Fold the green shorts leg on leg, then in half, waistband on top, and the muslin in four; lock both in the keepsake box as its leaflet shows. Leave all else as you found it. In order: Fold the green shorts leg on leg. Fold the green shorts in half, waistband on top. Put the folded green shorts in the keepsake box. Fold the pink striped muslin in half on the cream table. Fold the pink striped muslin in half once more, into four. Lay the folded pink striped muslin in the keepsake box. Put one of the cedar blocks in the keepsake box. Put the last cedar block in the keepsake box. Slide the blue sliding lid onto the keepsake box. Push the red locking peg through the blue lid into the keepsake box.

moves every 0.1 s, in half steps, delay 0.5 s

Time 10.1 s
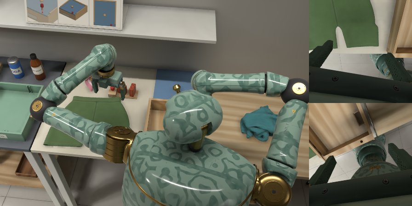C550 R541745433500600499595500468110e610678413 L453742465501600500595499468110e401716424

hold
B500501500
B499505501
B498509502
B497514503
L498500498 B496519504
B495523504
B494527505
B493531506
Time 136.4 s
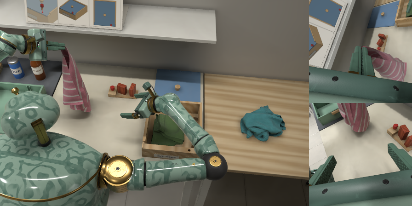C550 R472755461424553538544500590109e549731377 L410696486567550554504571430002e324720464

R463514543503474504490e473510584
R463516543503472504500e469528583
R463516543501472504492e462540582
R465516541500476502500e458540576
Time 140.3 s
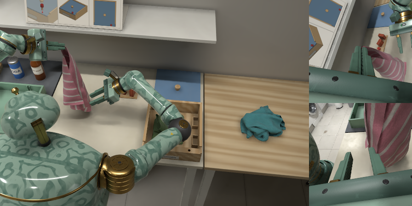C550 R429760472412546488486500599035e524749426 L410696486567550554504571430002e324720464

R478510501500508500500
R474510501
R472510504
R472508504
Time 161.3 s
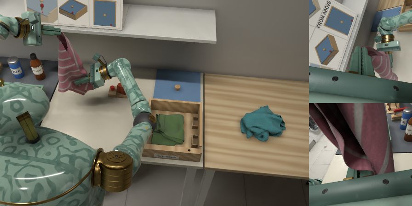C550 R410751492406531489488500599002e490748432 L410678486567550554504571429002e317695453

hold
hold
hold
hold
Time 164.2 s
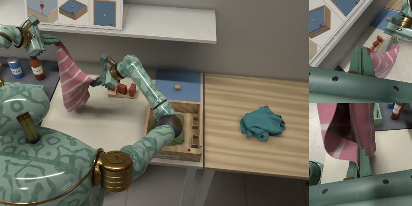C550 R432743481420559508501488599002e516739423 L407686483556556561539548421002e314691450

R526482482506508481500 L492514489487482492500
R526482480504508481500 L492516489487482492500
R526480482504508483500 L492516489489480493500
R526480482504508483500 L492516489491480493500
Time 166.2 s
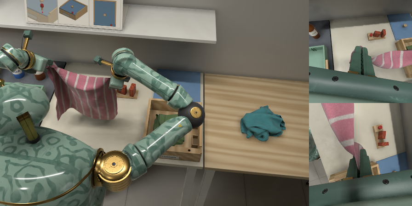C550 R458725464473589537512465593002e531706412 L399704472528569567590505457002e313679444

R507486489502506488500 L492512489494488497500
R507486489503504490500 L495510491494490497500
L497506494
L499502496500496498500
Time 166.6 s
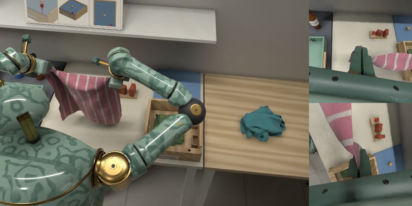C550 R461722462484590540512462592002e530701411 L398707470523572566595499468002e314676443

L500500498500498500500
hold
hold
hold
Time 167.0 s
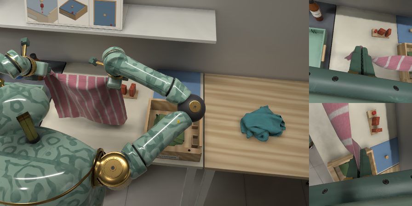C550 R463719460493591542512459590002e529695410 L396710468519574564597495477002e315674442

hold
hold
hold
hold
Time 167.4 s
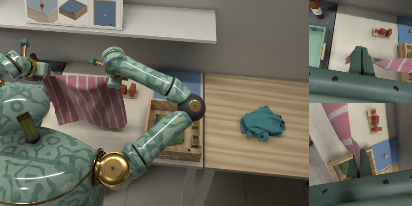C550 R463719460493591542512459590002e529695410 L396711467518574564597494478002e315674441

hold
hold
hold
hold
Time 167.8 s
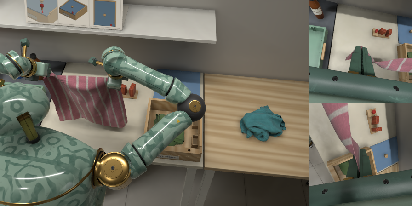C550 R463719460493591542512459590002e529695410 L396711467518574564597494478002e315674441

hold
hold
hold
hold
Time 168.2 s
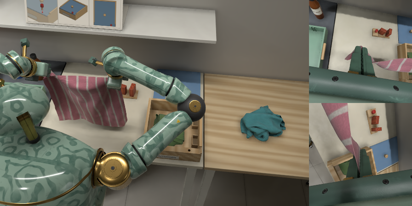C550 R463719460493591542512459590002e529695410 L396711467518574564597494478002e315674441

hold
hold
hold
hold
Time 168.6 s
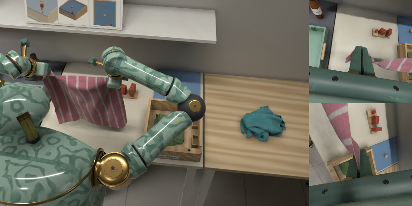C550 R463719460493591542512459590002e529695410 L396711467518574564597494478002e315674441

hold
hold
hold
hold
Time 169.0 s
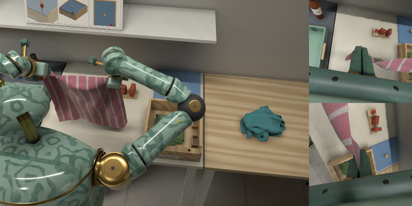C550 R463719460493591542512459590002e529695410 L396711467518574564597494478002e315674441

hold
hold
hold
hold
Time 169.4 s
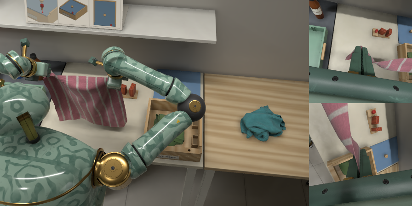C550 R463719460493591542512459590002e529695410 L396711467518574564597494478002e315674441

R502500484499502496500 L497500480500498502500
R502500467497502492500 L495500460499494504500
R503502461495502491500 L494500452497492504500
R504504467495502491500 L494502456495492505500
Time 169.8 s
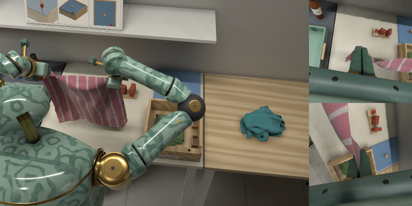C550 R463719460493591542512459590002e529695410 L396711467518574564597494478002e315674441

R503508477495502491500 L496504466495492505500
R502508486495502491500 L495506474495492505500
R503514494495502495500 L496508484495492505500
R500520502494500499500 L497510492495494505500
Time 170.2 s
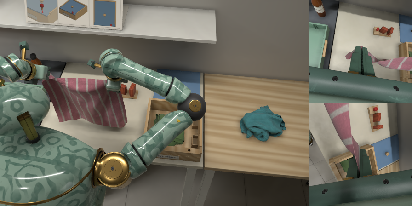C550 R463719456497591541511460591002e529693409 L396711462516575564598496481002e316671440

R502530514492500499500 L501520506492496503500
R503534522492500501500 L503530520492498501500e506524527
R503534526494500501500 L501536526490500501500
R503532526494500501500 L502538528492500501500
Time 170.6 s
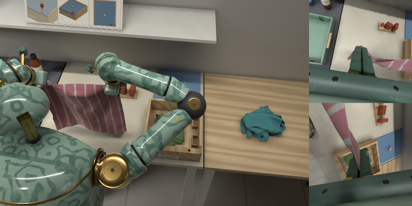C550 R464721451504593537510462592002e528689408 L395712456509578562599499487002e319665436

R503530526494500501500 L504534528494500501500
R504528528496500501500 L504530530494500501500
R504528530498500500500 L502528532494500501500
R502528532496500501500 L502530534492500501500
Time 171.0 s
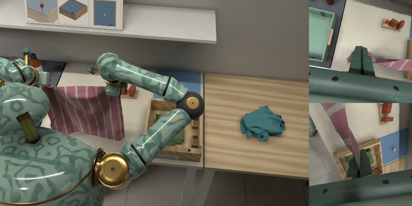C550 R464727455503595532510468594002e528692411 L395717458506581558599500489002e321666438

R502528532496500501500e490530519 L502528534494500501500
R504528534496500501500 L504528534494500501500
R504528532496500501500 L504528534494500501500
R504528532 L505530536494500501500
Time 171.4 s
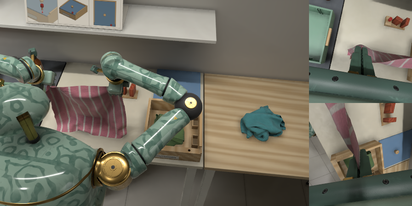C550 R465734461503596528510472595002e527698414 L396724464505585553599501489002e322672444

R504530532498500500500 L502532534494500501500
R504530532496500501500 L502532534494500499500
R504530532496500501500 L504532534494500499500
R504530530496500501500 L502530532494500501500
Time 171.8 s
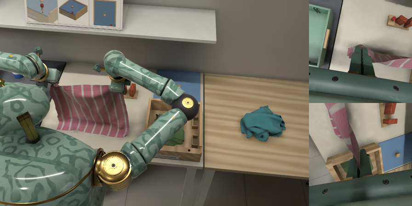C550 R466740468503597525510475596002e525704418 L396730472505587549599501489002e322679448

R502530530 L504530532496500501500
R504530530498500500500 L504530532496500501500
R504530530498500500500 L504532532496500501500
R504530530496500501500 L504532530494500501500
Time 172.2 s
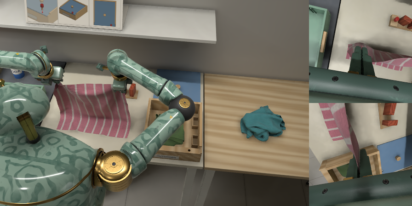C550 R467747475502598522510478597002e523709421 L397737480505590544599500489002e323685452

R504530528 L504530530494500501500
R502530528498500500500 L502528530496500501500
R504528528 L502528528496500501500
R503528526498500500500 L502528528
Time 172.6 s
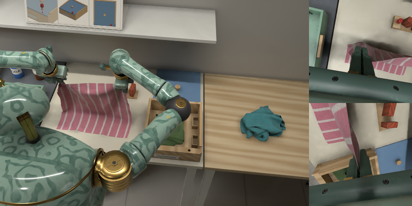C550 R467753481502598520510480598002e520714424 L398744487504591541599500489002e324691455

R503526526 L504528528498500500500
R503526526 L503528526498500500500
R503526524500500500500 L503526524498500500500
R503524524 L503526524498500500500
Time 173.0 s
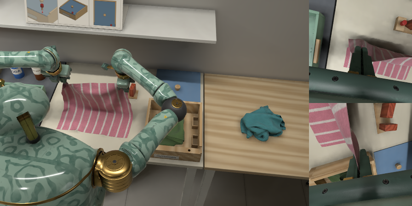C550 R468760488502599517510483598002e517718426 L399751493504593537599500489002e326697458

R501522522498500500500 L503524522496500501500
R503522522 L503522522
R501522520 L503522520498500500500
R502522518500500500500 L501522520
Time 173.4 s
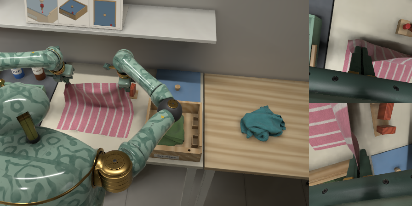C550 R469766494502599516510484598002e513722429 L399757499503594535599501489002e328702459

R502520516 L500520518498500500500
R502516514 L502518516
R501510508500500500500
L500502502
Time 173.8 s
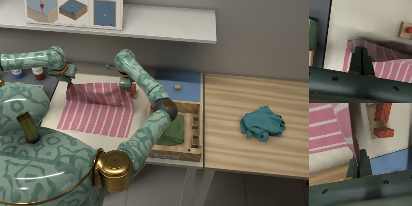C550 R469771499502599515510485598002e510725431 L400762505503595532599501489002e331706461

hold
hold
R500498500
hold
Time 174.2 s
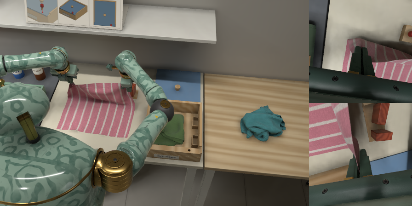C550 R469776502501599515510485598002e507728432 L400767509503595531599501489002e333709462

hold
hold
R499502490502500500500 L498498486498500500500
R499504480506500499500 L497500474496500501500
R499506474508500499500 L498500468494500501500
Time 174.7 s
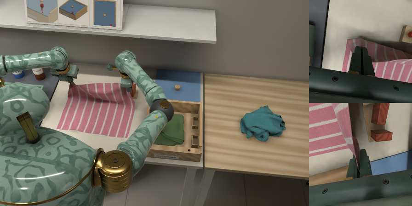C550 R469776502502599515510485598002e506728432 L400767509503595531599501489002e333709462

R498506472508500499500 L498502466494498501500
R496510470508500499500 L497502464494498501500
R496510468510500499500 L497504462494500499500
R498510466512500498500 L495504460494500501500
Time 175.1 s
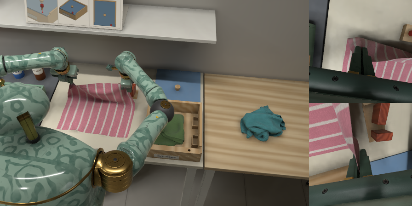C550 R469776501502599516510484598002e507728432 L400767507503595531599501489002e333709462

R498510466512500498500 L495506458494500501500
R495510464512500500500 L495508458494502501500
R495510464512500500500e525520473 L494512456494502501500
R495512462514502498500 L494514456494500501500
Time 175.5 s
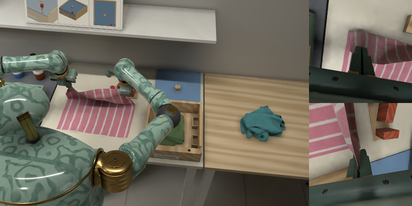C550 R469778496503597522510477597002e513730428 L400767500502596527599500489002e331708461

R497512462514502498500 L496518456494500501500
R497514462514500498500 L494520456e494516499
R497514464514500498500 L495522458496502501500e494516499
R496514466514502498500 L495522462494502501500
